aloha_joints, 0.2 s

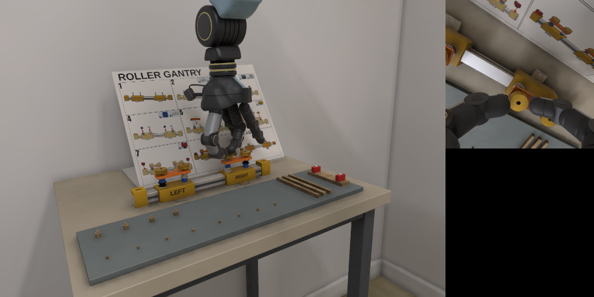R joints 24 59 -15 75 17 48 67, 741 -444 70, 0 0 -100, -36 -93 1, 21, tips 0 -23 158, 30 122 159, 0 21 160, -30 122 159. Torso joints 621. Camera 618 261 272, 18 -95 -26, -98 -17 -5
[0.420, 1.028, -0.267, 1.311, 0.301, 0.840, 1.173, 0.14, 0.000, -0.023, 0.158, 0.030, 0.122, 0.159, 0.000, 0.021, 0.160, -0.030, 0.122, 0.159, 0.621]

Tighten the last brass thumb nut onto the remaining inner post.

[0.416, 1.028, -0.275, 1.310, 0.309, 0.843, 1.202, 0.01, 0.000, -0.019, 0.158, 0.030, 0.125, 0.157, 0.000, 0.016, 0.160, -0.030, 0.124, 0.157, 0.621]
